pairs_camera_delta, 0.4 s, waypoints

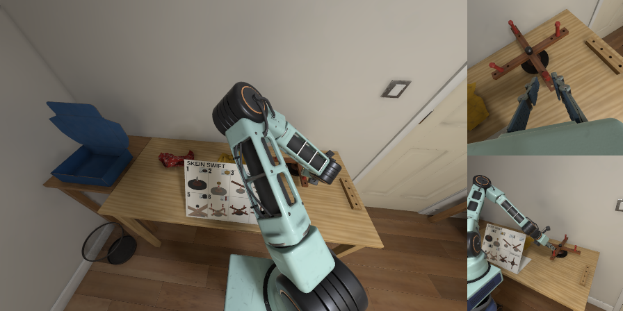R 369 84 760, 28 12 95, 90 31 -30, 34. Base. Camera 779, 0 -69 -73

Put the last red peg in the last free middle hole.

position x=-6 y=-31 z=-50 rotation rx=-0.1 ry=+0.0 rz=+0.0 | base forward=+0 left=+0 turn_left=+0.0
